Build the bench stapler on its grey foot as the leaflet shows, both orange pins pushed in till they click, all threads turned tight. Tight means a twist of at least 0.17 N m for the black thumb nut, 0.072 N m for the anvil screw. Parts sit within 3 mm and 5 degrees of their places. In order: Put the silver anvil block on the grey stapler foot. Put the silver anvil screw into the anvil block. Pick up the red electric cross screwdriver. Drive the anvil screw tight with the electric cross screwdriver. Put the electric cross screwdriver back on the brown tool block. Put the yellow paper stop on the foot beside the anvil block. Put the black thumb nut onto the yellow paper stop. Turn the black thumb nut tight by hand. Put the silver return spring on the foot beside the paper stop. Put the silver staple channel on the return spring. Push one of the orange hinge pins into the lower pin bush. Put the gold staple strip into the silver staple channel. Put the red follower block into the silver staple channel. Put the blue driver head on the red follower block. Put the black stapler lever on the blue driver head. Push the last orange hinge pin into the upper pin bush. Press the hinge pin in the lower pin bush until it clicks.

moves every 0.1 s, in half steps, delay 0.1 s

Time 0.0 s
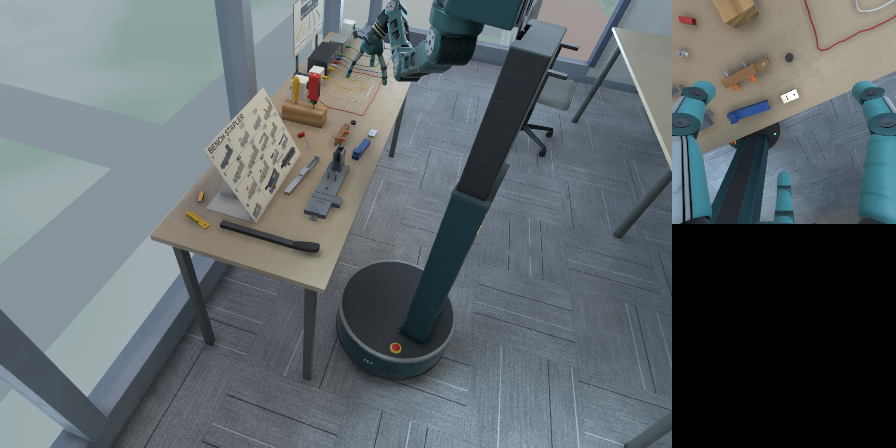C547 R541685639499600505596500528148t500416653i573542653m427542653e567649579

hold
E500490
E500467
E500443
E500433
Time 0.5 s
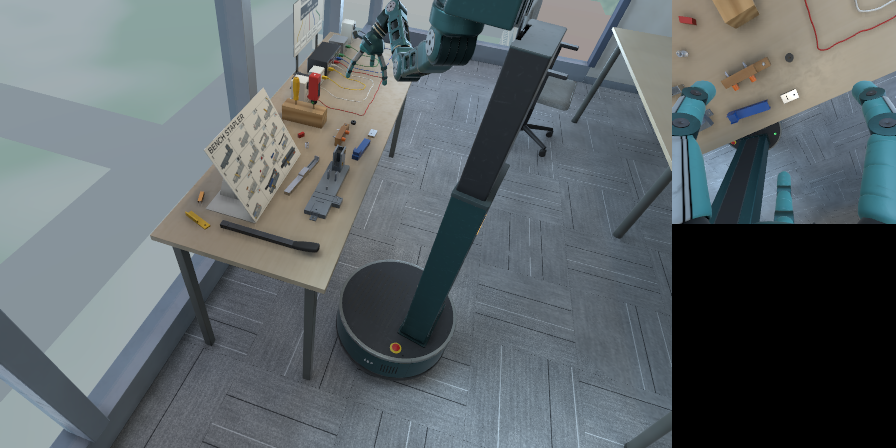C547 R541685639499600505596500528148t500416653i573542653m427542653e567649579

E500446
hold
hold
hold
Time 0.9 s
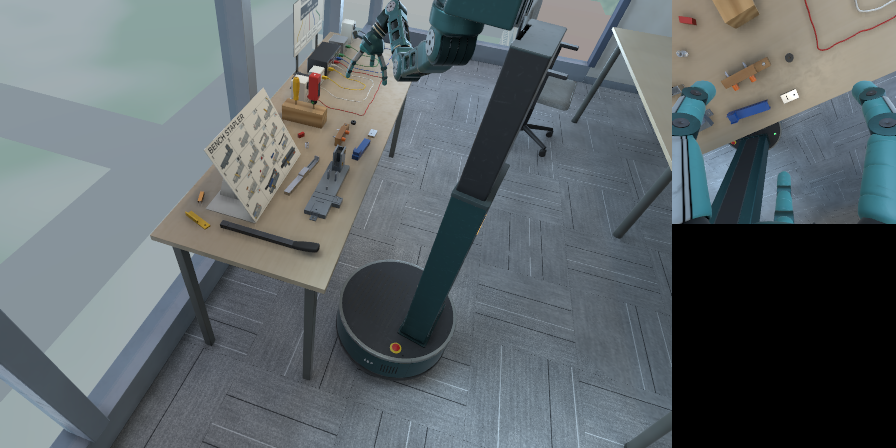C547 R541685639499600505596500528148t500416653i573542653m427542653e567649579

hold
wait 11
R501500502503498501500
R500504512512492500500t500506500i495497500m505497500
R499512522522484501500t500512500i490494500m510494500
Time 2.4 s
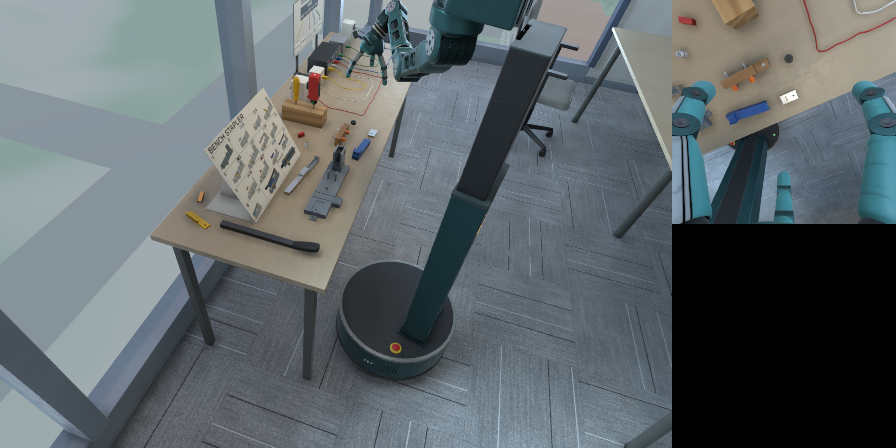C547 R541685639498600507595500530148t500416653i573542653m427542653e567649579

R498526533532474500500i490494500m510494500
R503538542542466497500t500509500i491495500m509495500
R509542543543462494500t500506500i491495500m509495500
R512540541541460490500t500505500i491495500m509495500
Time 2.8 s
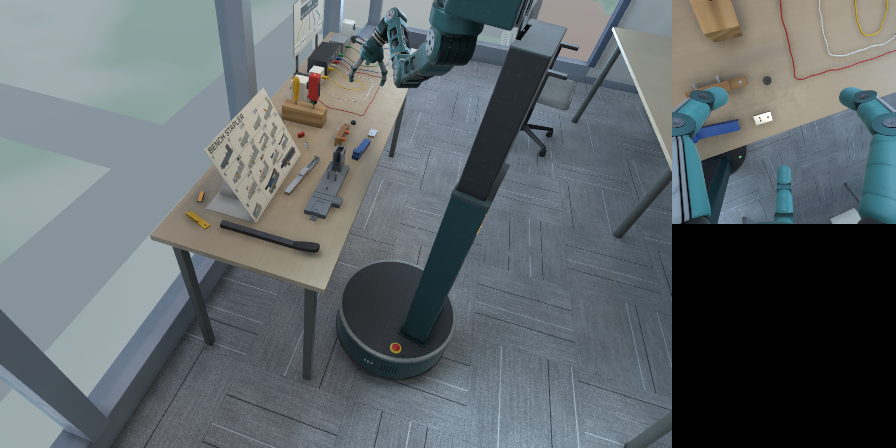C547 R542692648495595532587488548124t500429653i561535653m439535653e567654576

R518534536536458486500t500505500i491495500m509495500
R523526533532456479500t500507500i491495500m509495500
R528520528525454476500t500508500i490495500m510495500
R532516523521454472500t500508500i490494500m510494500
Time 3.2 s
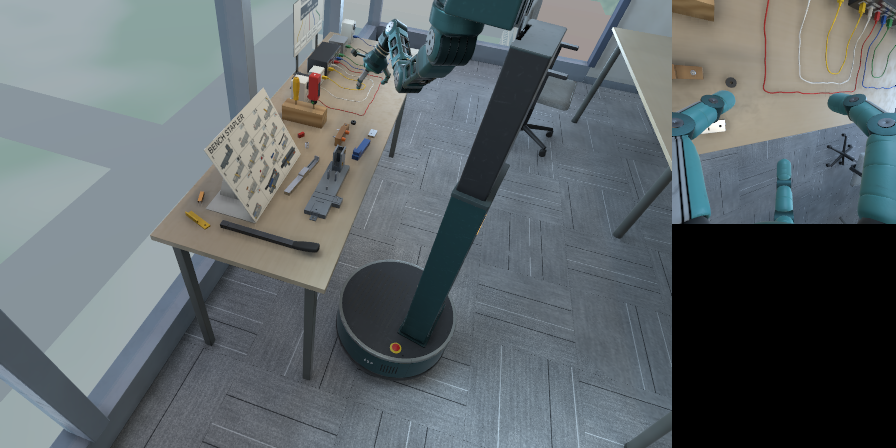C547 R546699656492585553565464567103t500437653i550529653m450529653e568657573

R533510520517454469500t500508500i490494500m510494500
R531508517513454467500t500508500i490494495m510494495
R527506515512456465500t500508500i490494490m510494490
R526504513510456464500t500508500i490494486m510494486
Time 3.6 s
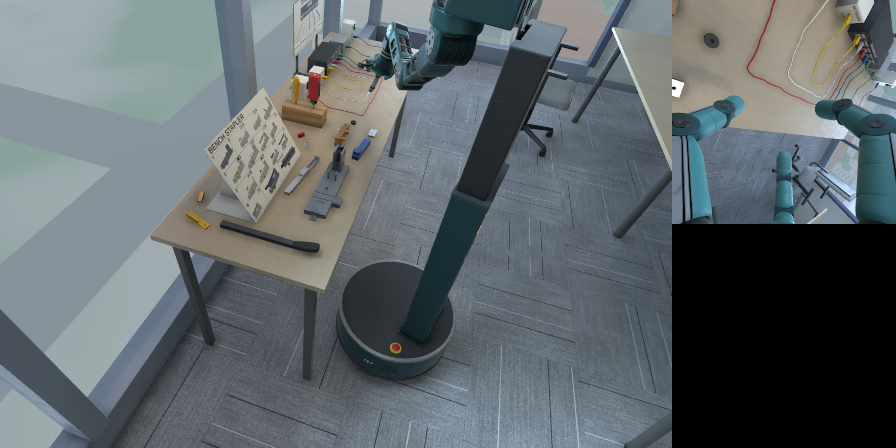C547 R553701661491580560527444578076t500447653i537522651m463522651e569655575

R522502510507456464500t500511495i491495488m509495488
R520502507506456462500t500512491i496498493m504498493
R518498503503456461500t500512488i497498497m503498497
R517496497501456462500t500511490i501500500m499500500
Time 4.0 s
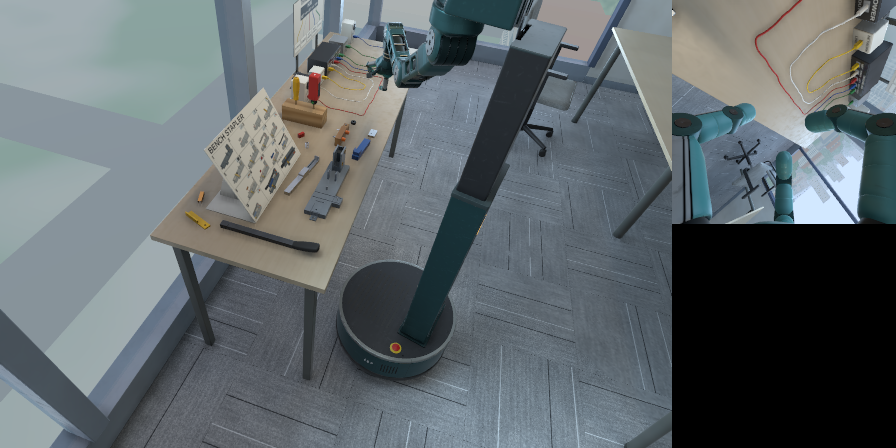C547 R558702663492579561483438577052t500460647i528516637m472516637e568653576

R514492492500456463500t500509498i494497497m506497497
R512490489498458464500t500497503i499500500m501500500
R508490486496464470500t500498499
R505494485496474477500t500501495i501501501m499501501
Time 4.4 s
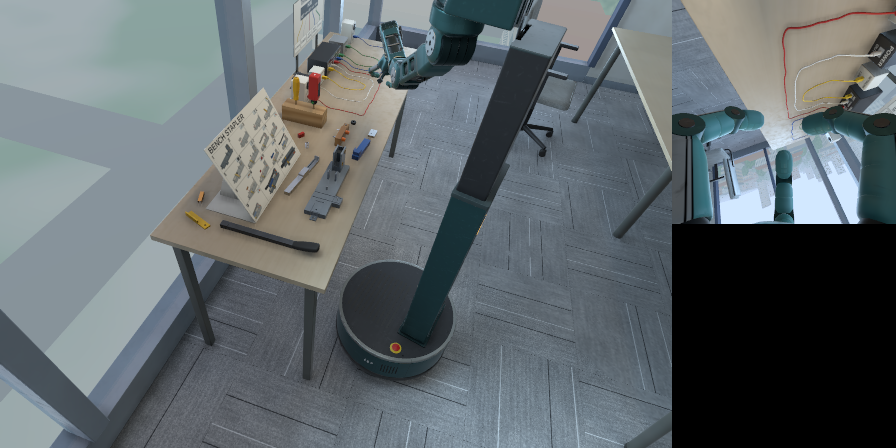C547 R561700661494581558444449565044t500467643i525514636m475514636e565654575

R504496491499486487500t500506495i494497497m506497497
Rt500500498i501500500m499500500
Rt500500498
Rt500499499
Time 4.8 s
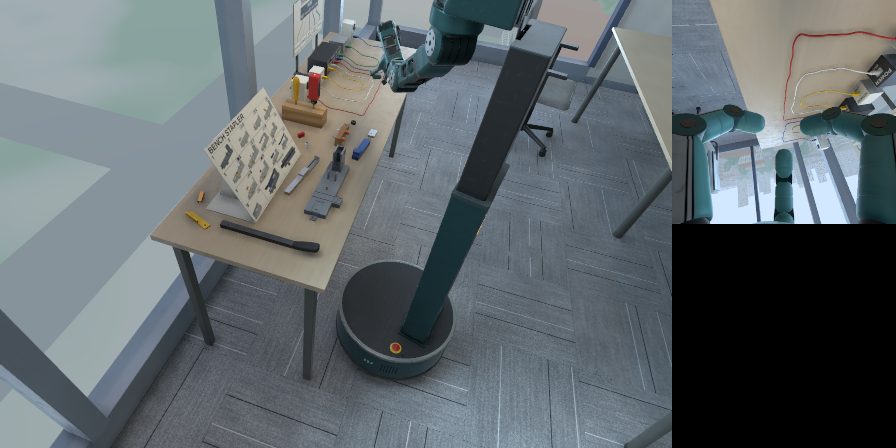C547 R562699660495582557434454560041t500469638i524514635m476514635e564656573

B501500500
B510500500
B525500500
B538500500
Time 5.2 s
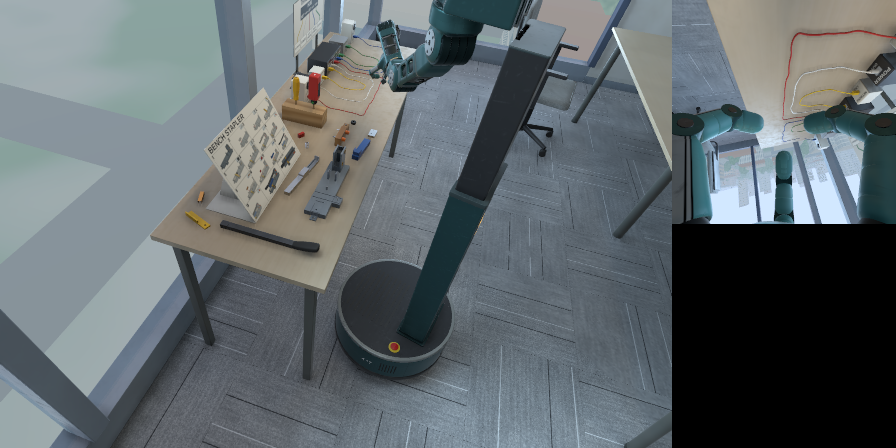C547 R560698661495582558434454560045t500469637i526515636m474515636e563656574

B542500501
B537500501
B523500500
hold
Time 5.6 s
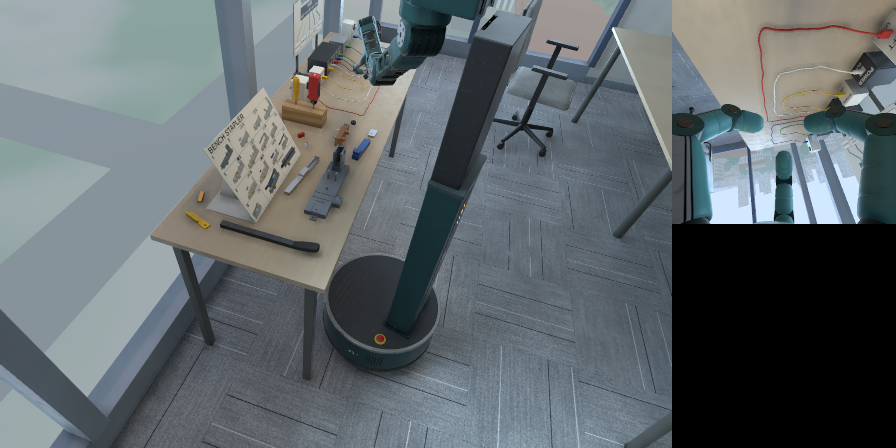C547 R543700671496582557434455560045t500469637i526515636m474515636e548656583

hold
hold
hold
hold
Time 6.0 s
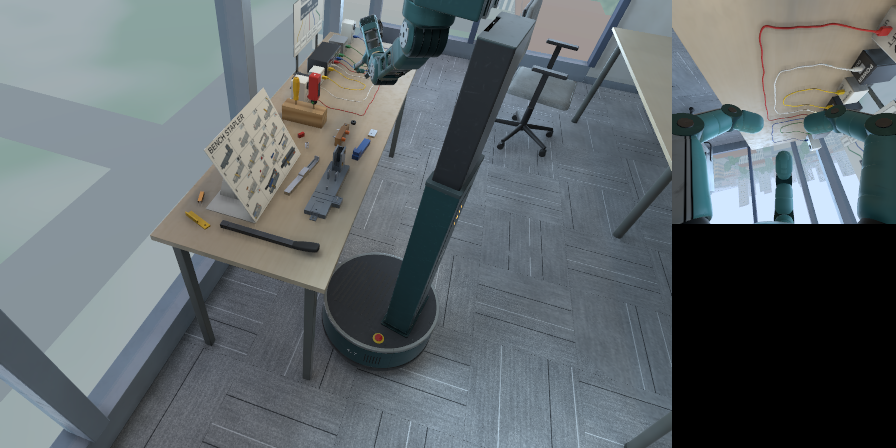C547 R546698669495582558434454560045t500469637i526515636m474515636e547656584

hold
hold
hold
R506512483504486491500
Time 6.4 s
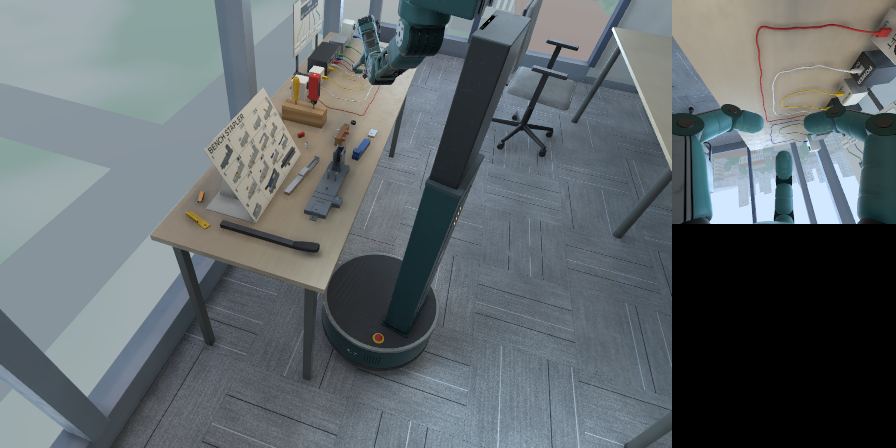C547 R544699670495582557434455560045t500469637i526515636m474515636e547656584

R502530471505472481500
R499546462506462471500
R502554455508454465500
R506558450507450464500
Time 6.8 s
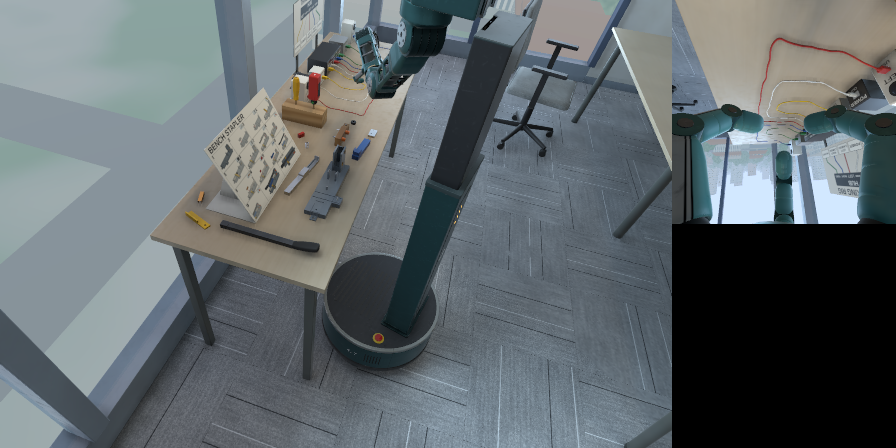C547 R545707664495580559416465541045t500469637i526515636m474515637e547664575

R509556451505448465500
R511554455501448465500
R511550459496448465500
R510550465493448467500
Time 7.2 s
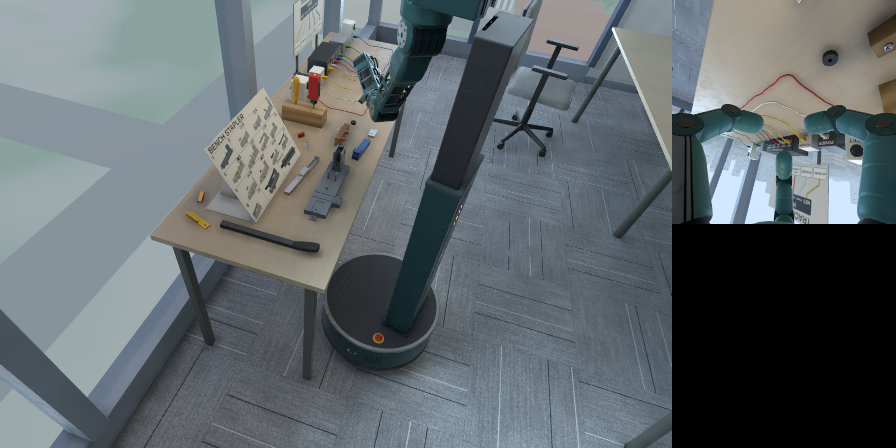C547 R547719653493581558401490502045t500469637i526515636m474515637e549676558

R512548468488448468500
R514542471485448470500
R513540474481448472500
R514538476478448474500
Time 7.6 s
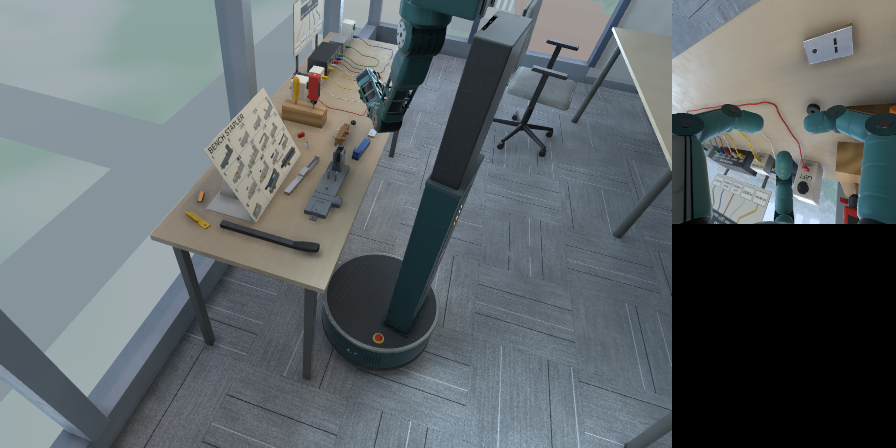C547 R550729646492588546408511463045t500469637i526515636m474515637e552680549

R513536479476450475500
R511534480473450477500
R511534480470448480500
R513536483469448483500
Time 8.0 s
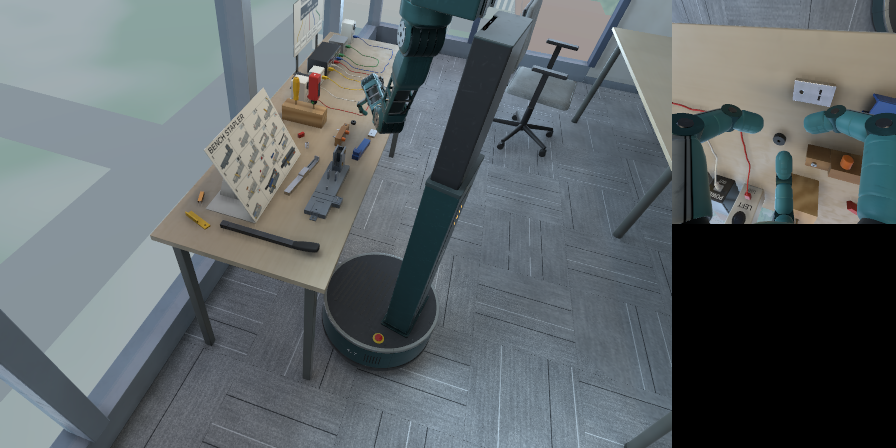C547 R552737641495597525432516428045t500469637i526515636m474515637e553681548

R513540483470450487500
R511544487474458492500
R508542491481468495500
R503526494489484497500
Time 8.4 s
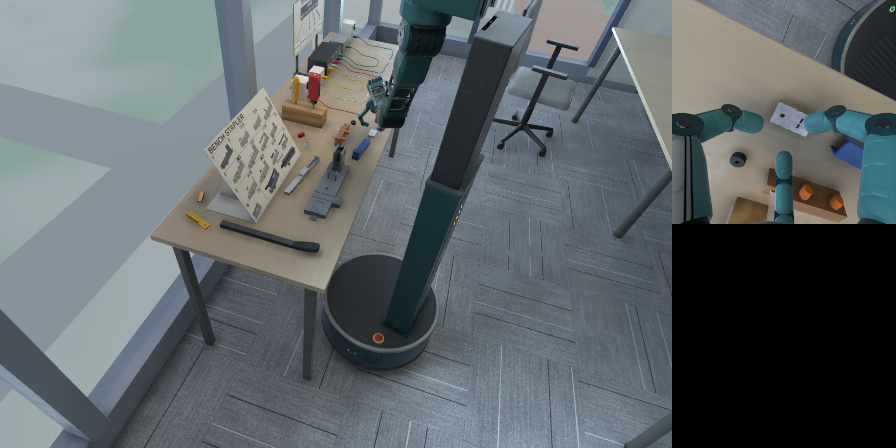C547 R555747637499600503462503407045t500469637i526515636m474515637e555679553

R501508497
hold
R500500500500500500500
R500500500
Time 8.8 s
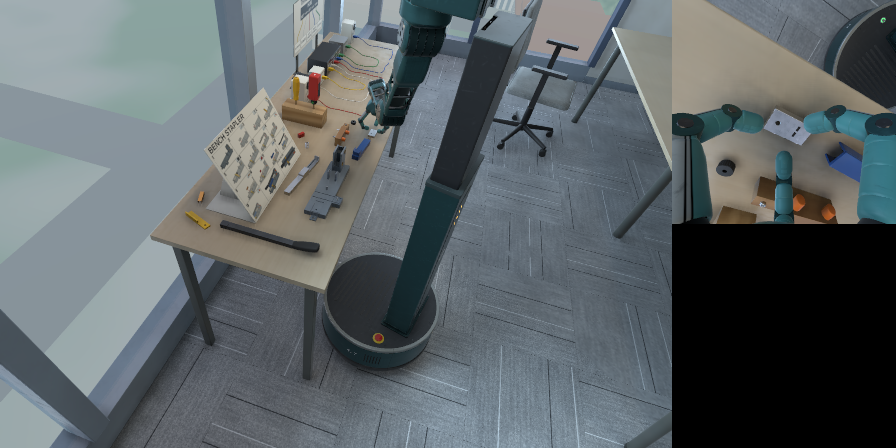C547 R555749636500600500466500406045t500469637i526515636m474515637e555678555

R500502500
R497512499
R497524499
R497526499
R497522499
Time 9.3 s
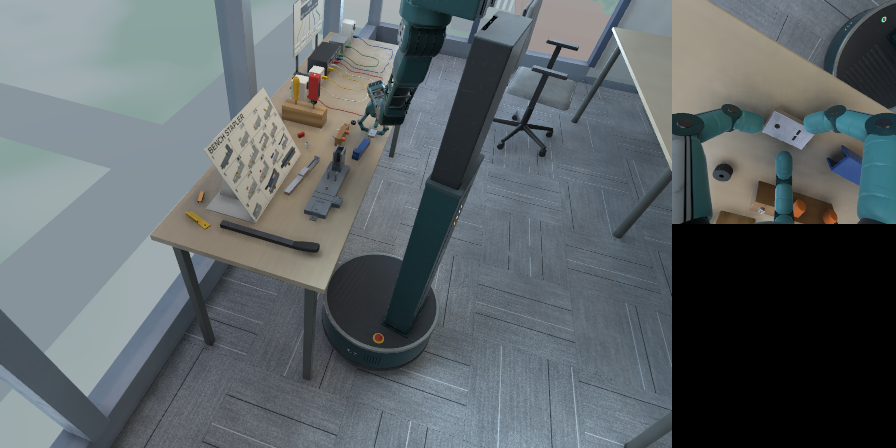C547 R555752636500600500466500406045t500469637i526515636m474515637e555678556

R500512500
R500504500
hold
Rt500501500i498499500m502499500
Rt500503500i496497500m504497500
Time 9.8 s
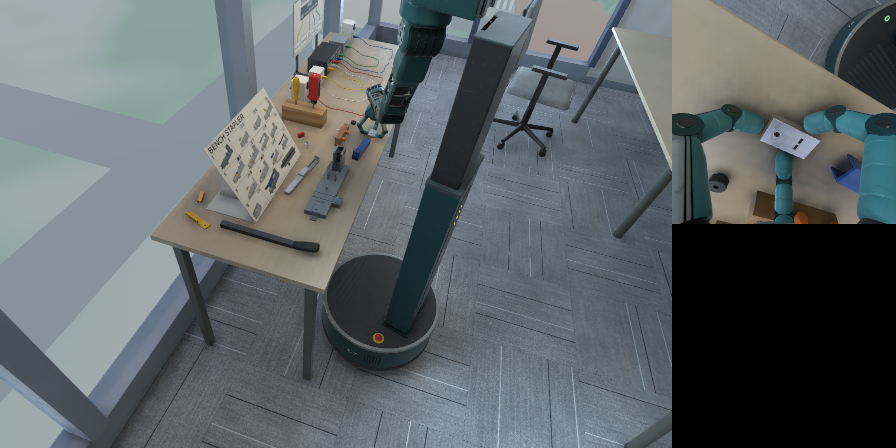C547 R555755636500600500466500406045t500469637i526515636m474515637e555677557

hold
Rt500506500i496498500m504497500
Ri499500500m504497500
Rt500504500m504497500
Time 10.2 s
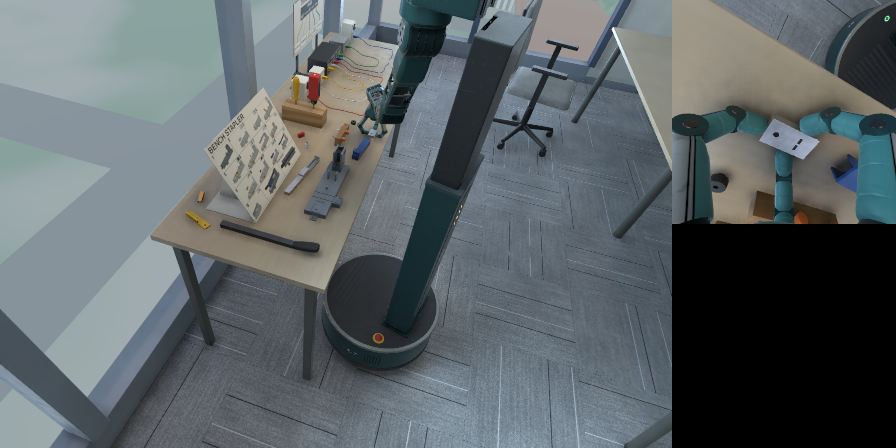C547 R555755636500600500466500406036t500473637i523513637m478513637e555677557

Rt500499499i497498499m502499499
Rt500501498i494497497m504498497
Ri493496496m505498496
R500494500
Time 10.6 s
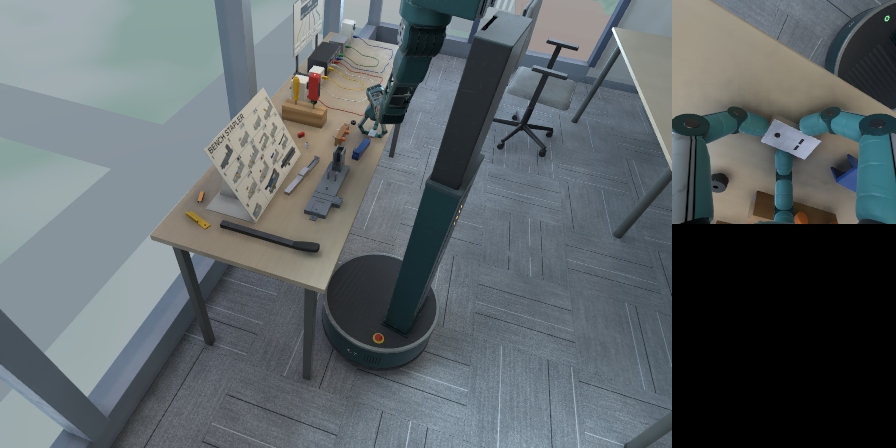C547 R555755636500600500466500406034t500474636i523513637m479512637e555677557

R500488500t500502499
R500486500
R500486500
R501490502m506497497
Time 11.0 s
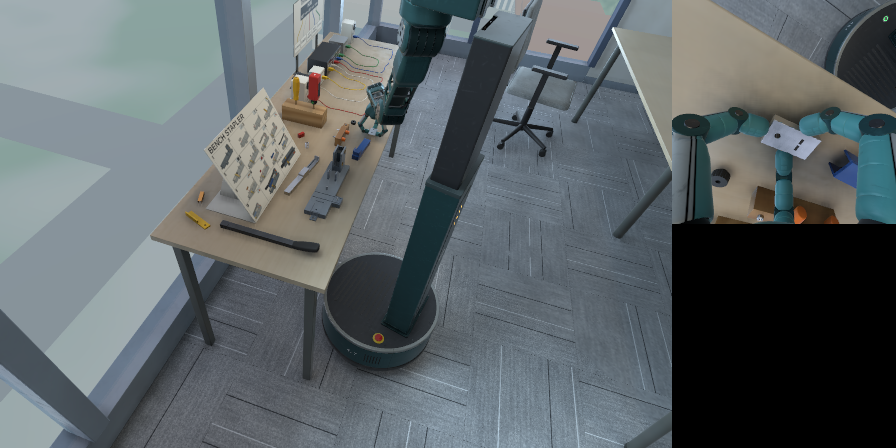C547 R555753636500600500466500406034t500475635i523513636m479512636e555678556

hold
R500498500
Ri493496496
R497496499500502500500
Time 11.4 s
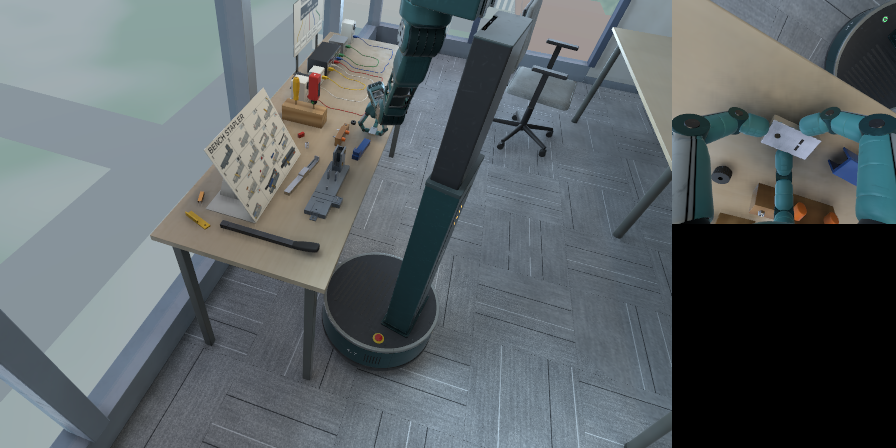C547 R555752636500600500466500406034t500475635i523513636m479512636e555678556

R484476496506510503500
R467454491515522505500t500501499
R448440482521536509500
R428432475527548515500
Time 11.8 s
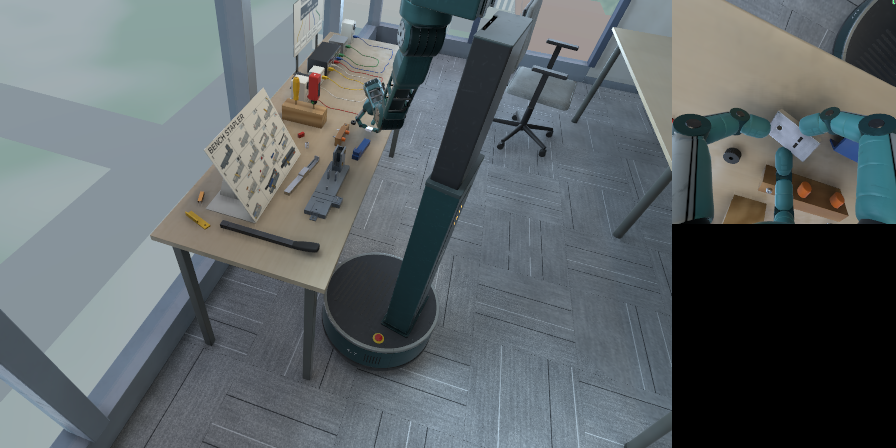C547 R550745635497600508455506411033t500476634i522513636m479512637e554680551

R420436470526552522500
R419442468524552525500
R417450464521550532500
R415458461516548537500
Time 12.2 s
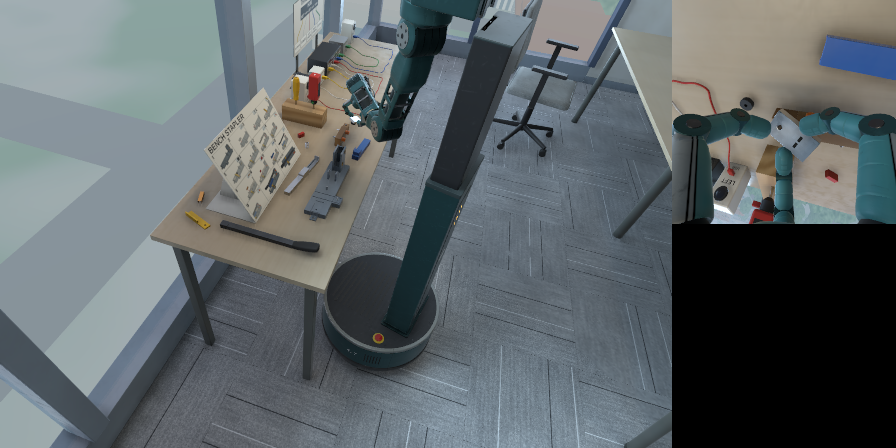C547 R532731629488594531423511437033t500477634i522513636m479512637e551683540

R415464457511546540500
R415472448507544544500
R413480441502540547500
R414488434495538551500
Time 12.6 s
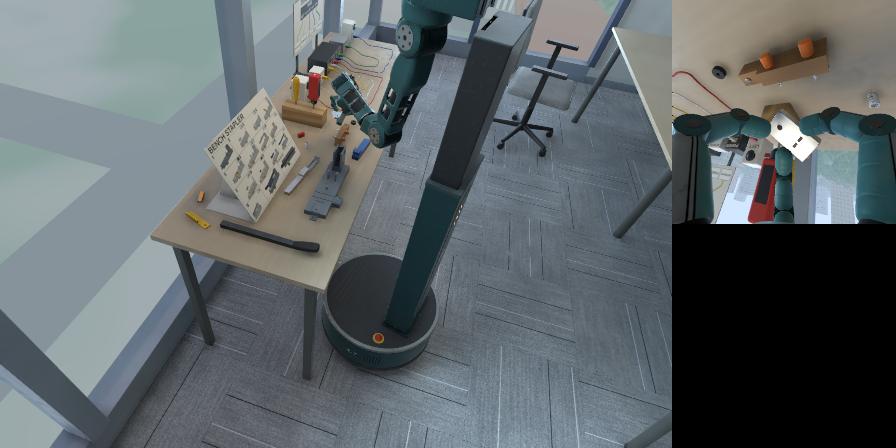C547 R513723619473585546406488467033t500477634i522513636m479512637e549684534

R418494430489536553500
R422500425485532550500
R426504420480530549500
R430506414472528548500
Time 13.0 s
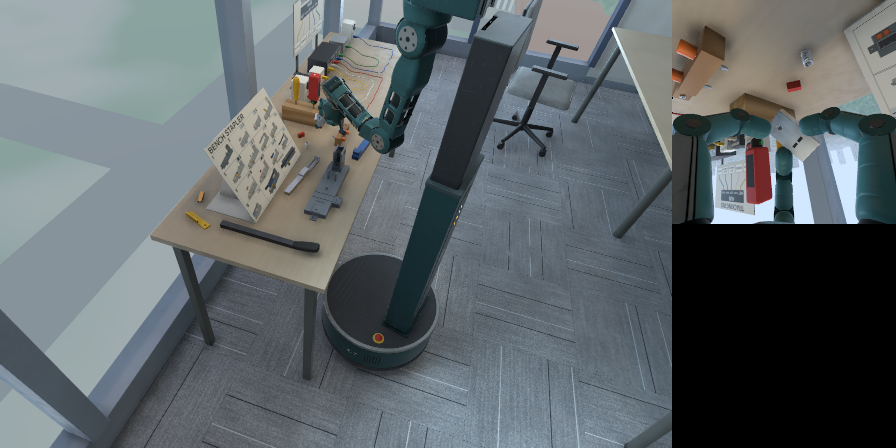C547 R495722603456574550413452494033t500477634i522513636m479512637e550685528

R437508410468526544500
R443508406463526540500
R450508402458528536500
R458510399455528530500
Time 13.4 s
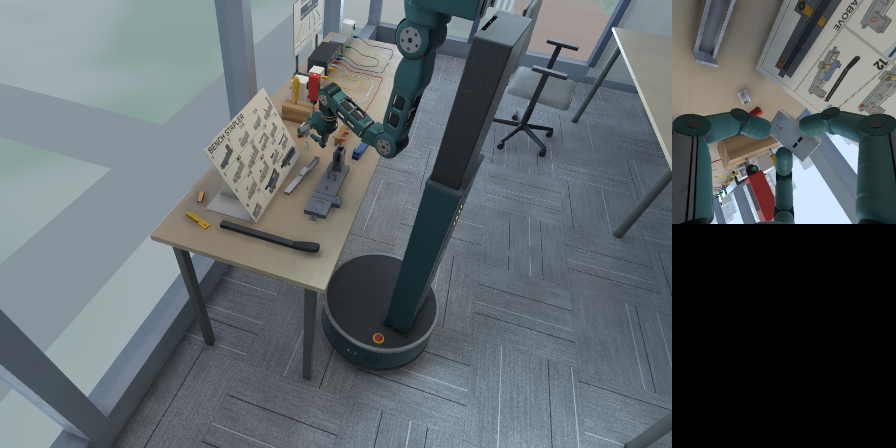C547 R482723583443570544434430527033t500477634i522513636m479512637e553685523

R466510397450530526500
R474512395447532521500
R485514393447532512500
R495516395447534505500
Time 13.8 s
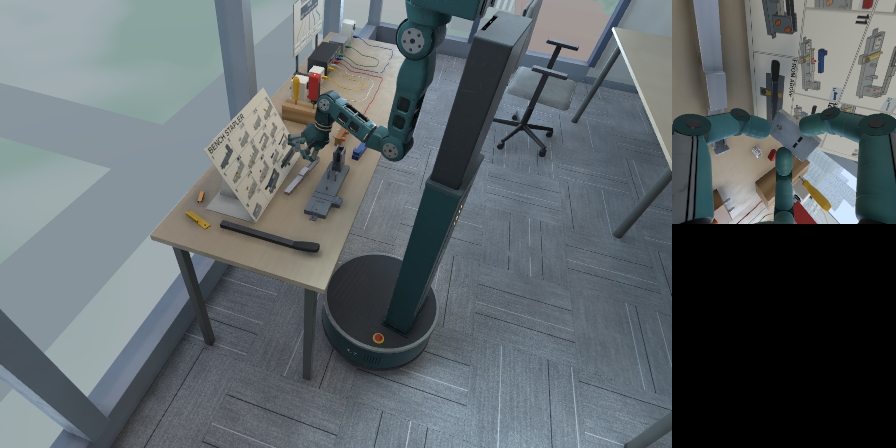C547 R475726560441574533457437565033t500477634i522513636m478512637e557686520

R507518399450538497500
R516520403450540489500
R525524407455542482500
R532528410459544477500
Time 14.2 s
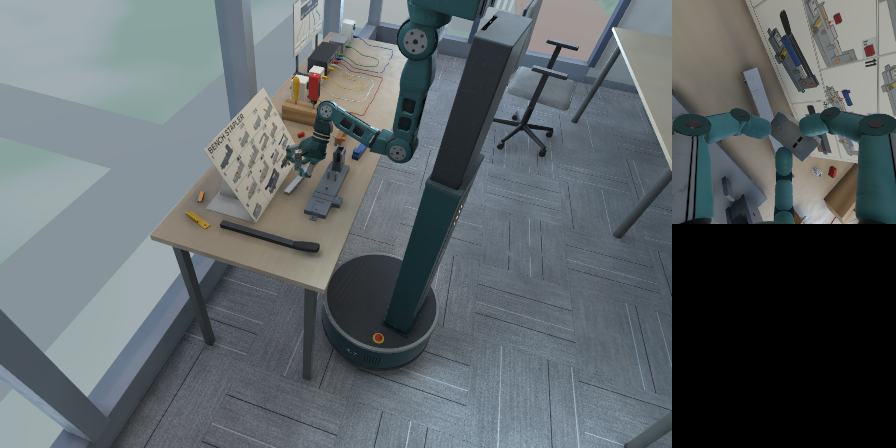C547 R478730538453586520479467592033t500477634i522513636m478512637e561686518

R539530415464544474500
R542530421467544471500
R545536421472546468500
R546542427477544465500
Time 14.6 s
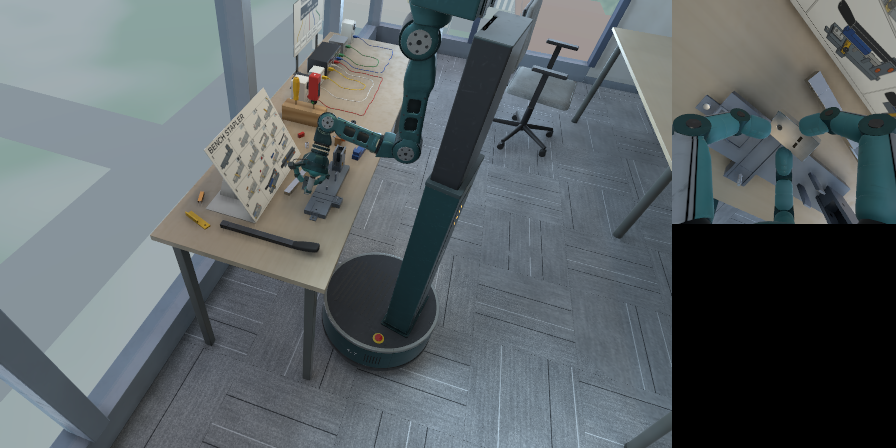C547 R488737520478597509509493599033t500477634i522513636m478512637e566685518

R539544443483536471500
R530542460490526478500
R516524479495514487500
R505508493
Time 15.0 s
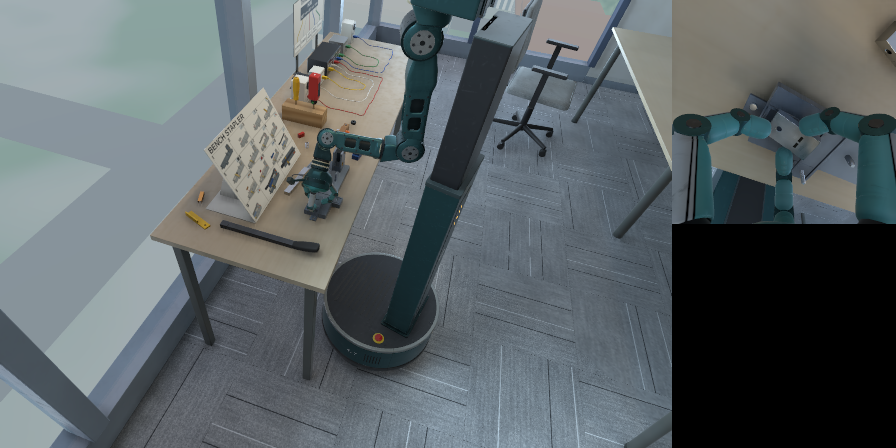C547 R496746508500600502532498595033t500477634i522513636m478512637e568685519

Ri494496497
hold
hold
hold
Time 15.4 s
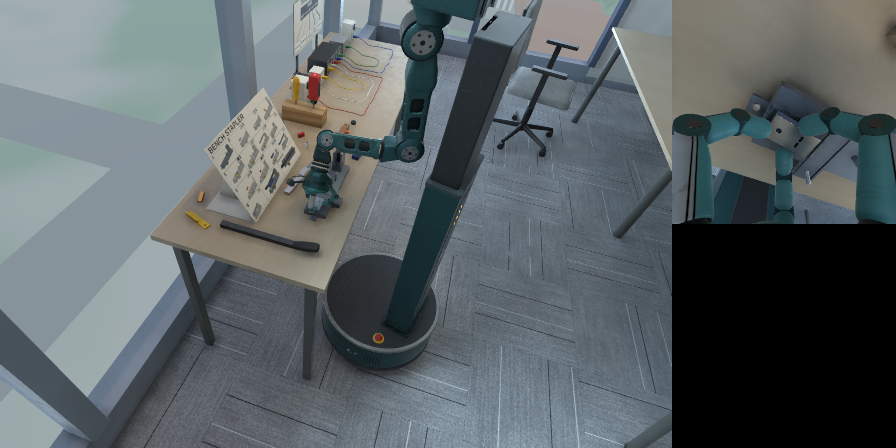C547 R496747508501600501533498594032t500477634i522513636m478512637e567685519

R500498500496500500500
R500498500489500502500
R501500502487498501500
R501500502484498500500
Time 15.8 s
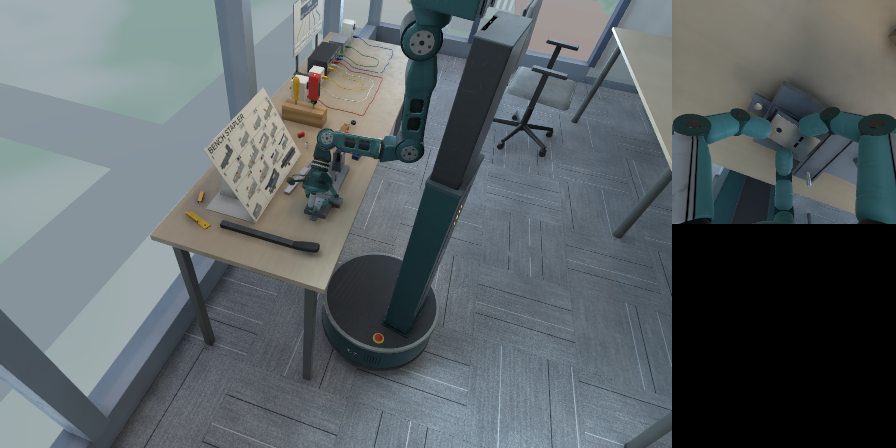C547 R496746508500600496532504595032t500477634i522513636m478512637e568685519

R500500500484498500500
R497500499488498500500
R500502500
R500506500497500499500
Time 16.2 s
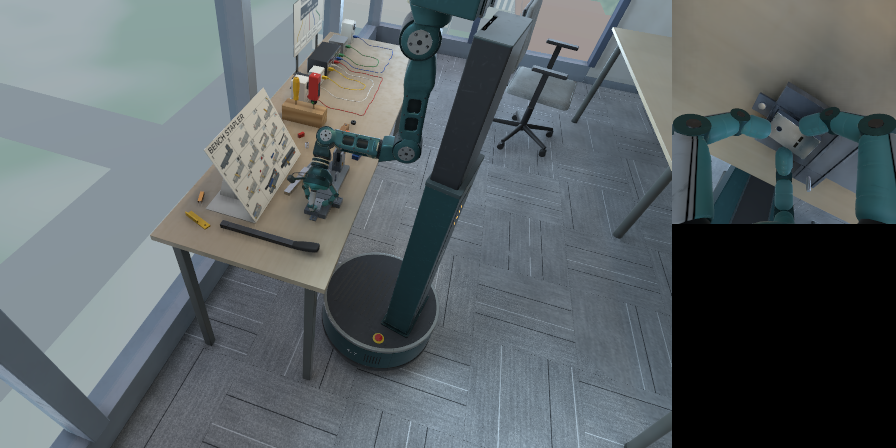C547 R496747507500599486531513594032t500477634i522513637m478512637e566685518

hold
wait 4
Rt500499501i495497497m505497497
Rt500497501i499499498m501499498
Rt500495502i502501499m498501499
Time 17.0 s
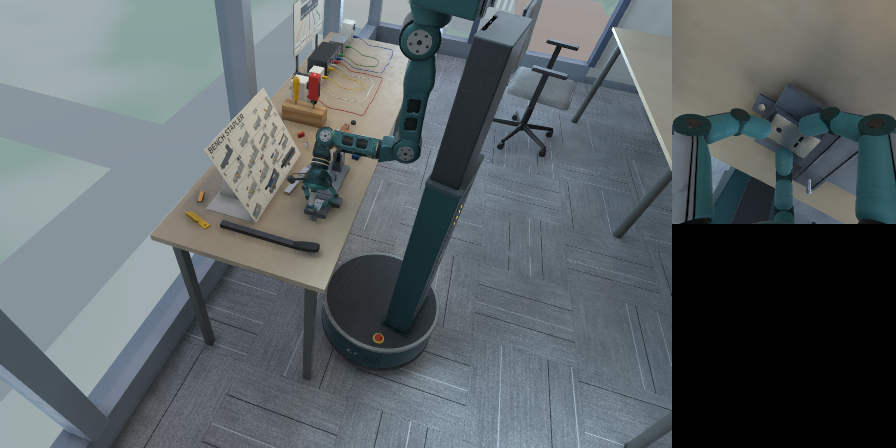C547 R496747507501599485531514594033t500477634i522513637m478512637e565685518

Rt500495502i503502500m497502500
Rm496502501
Rm498501501
hold
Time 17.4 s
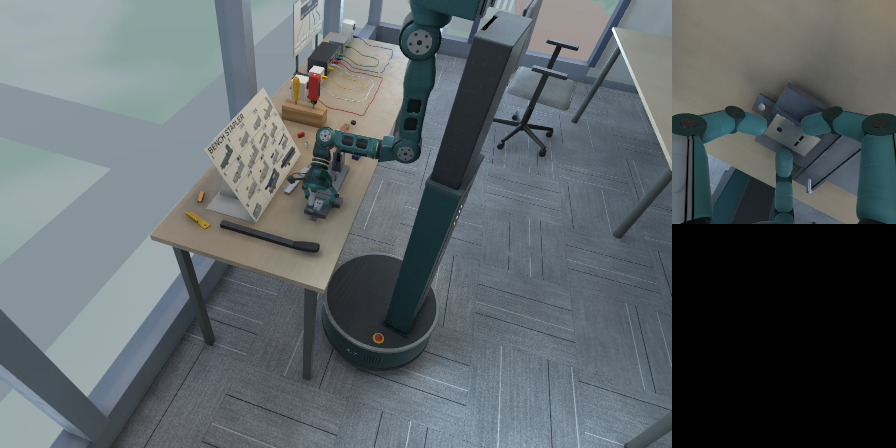C547 R496747507501599485531514594040t500472636i524514636m476514636e565685518

hold
R501478502t500506500i497498500m504498500
R499454505503496505500t500511500i492495500m509495500
R487444526514484517500t500513500i490494500m511494500
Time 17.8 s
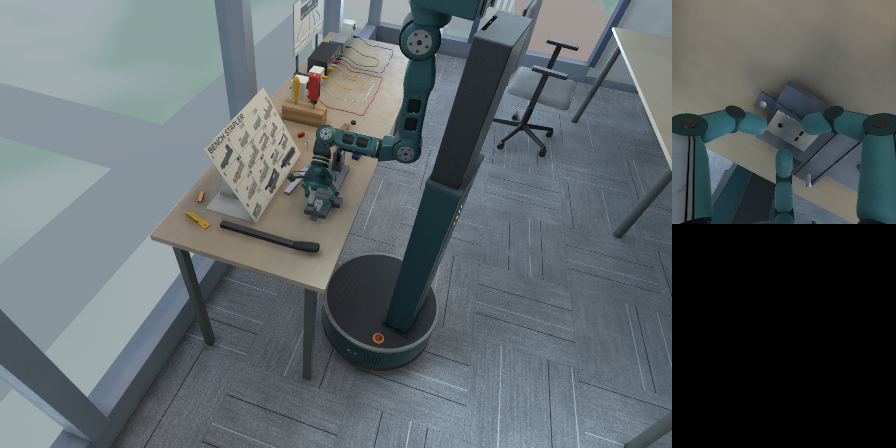C547 R496744508500599486531514594037t500474637i524514636m477513637e566685518

R476448551524470530500t500506500m507496500
R471462565531462533500t500499499i498499499m503498498
R471476570535460533500t500498500i499499500m502499500
R471484574539460531500t500502500i497498500m502499500
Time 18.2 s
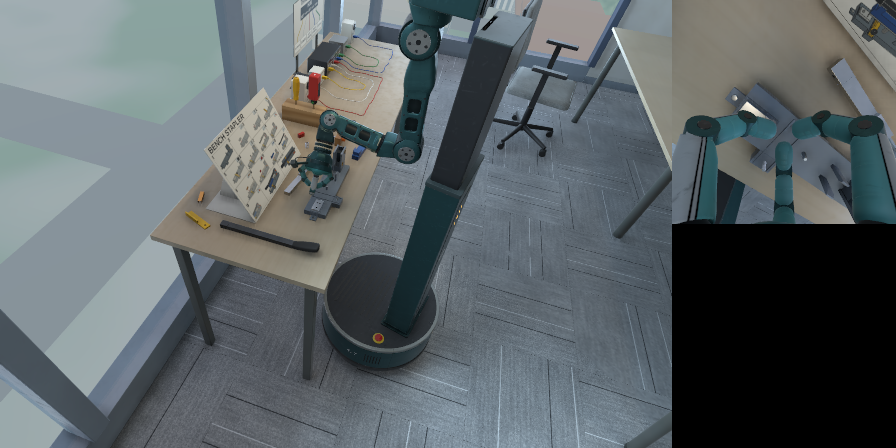C547 R491734519480598502506499600020t500481636i516509636m485509636e566685517

R474488579541460527500
R476488587544458521500t500501499i498499499m502499499
R479488593546458515500t500503498i496498497m505497497
R483490600547460510500t500500499i499500499m501499499
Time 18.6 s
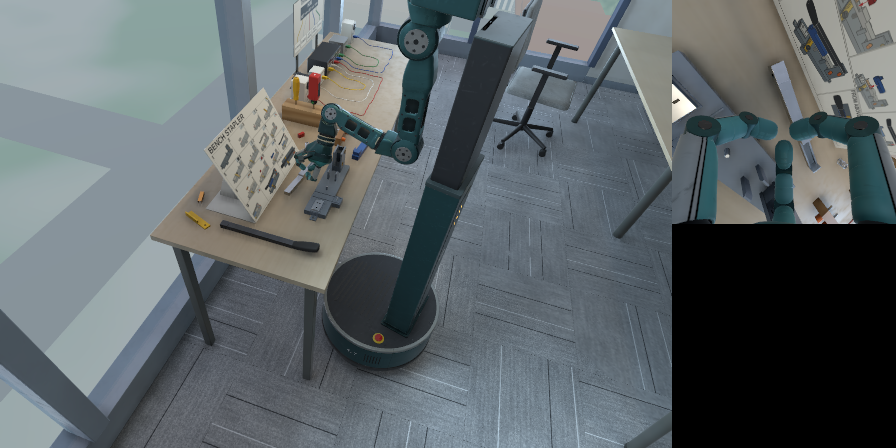C547 R484731538458588521478467592015t500483636i513508636m487507636e565685517

R487492606548460503500t500503499i497498499m503498498
R493492608546462496500t500503499i496497498m504498498
R498492609545462490500
R504490611543462482500t500499502i502501502m497502502
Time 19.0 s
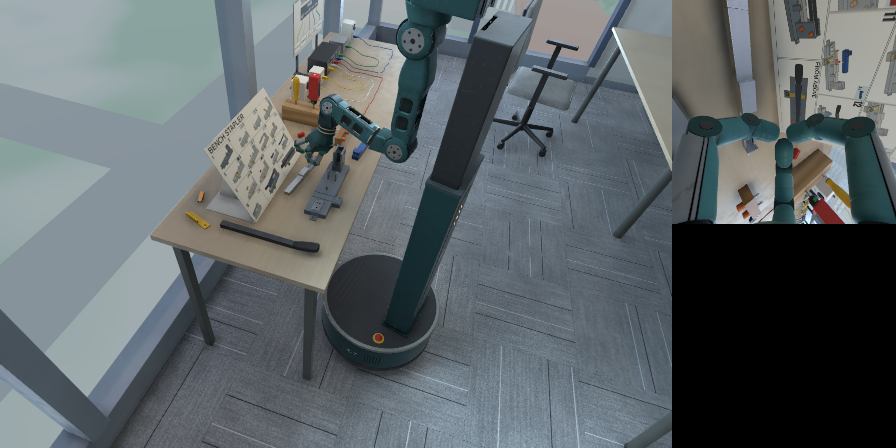C547 R482729562448578535454440565006t500487635i509505634m491505634e560686519

R510490610542462476500t500498502i504502503
R515490607540460473500
R519490602537460467500
R524488594534460462500
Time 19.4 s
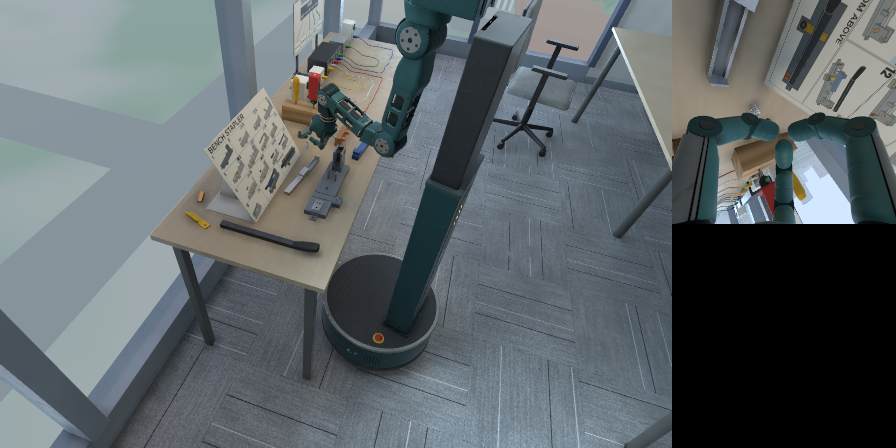C547 R485726586449575541428436528012t500485636i512507636m488507636e552685525

R529488587530458460500
R532490581524458458500
R535492577522456458500
R536494571517456458500
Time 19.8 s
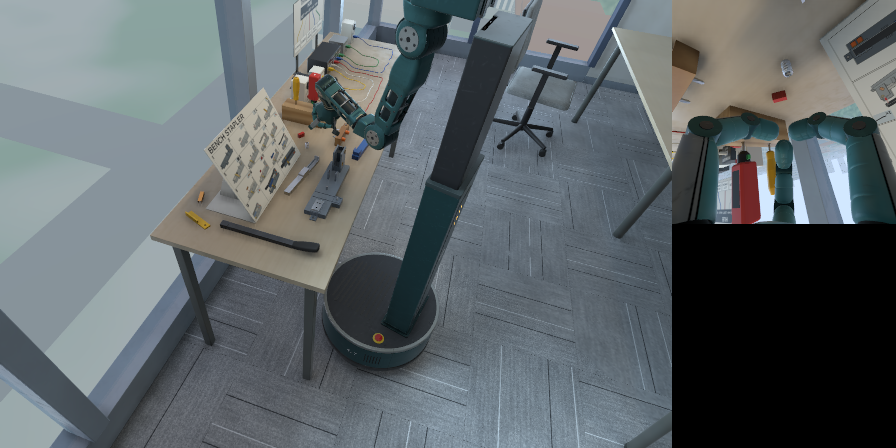C547 R492724605459581542409459490013t500485636i512507636m487507636e546684532

R539496568513454458500
R540500562508452458500
R543504558504452459500
R546510556499450462500
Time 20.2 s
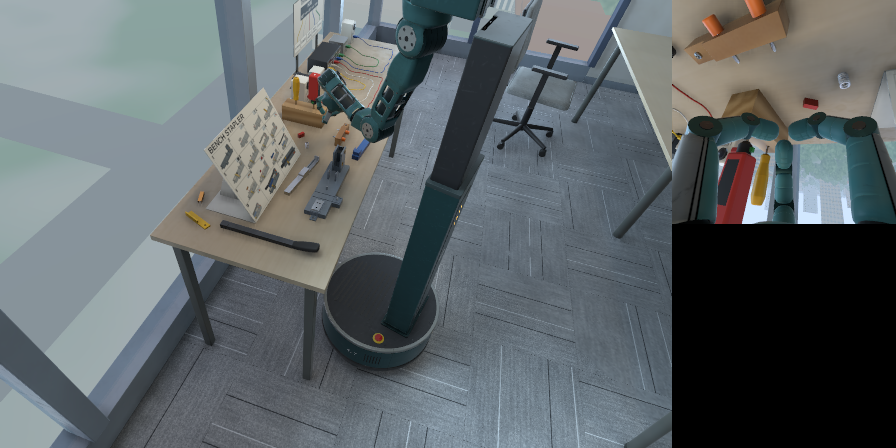C547 R501724619471589535412490454013t500485636i512507636m487507636e543682538

R547516554494450462500
R548524548489450465500
R550530547485448470500
R552538546480446473500
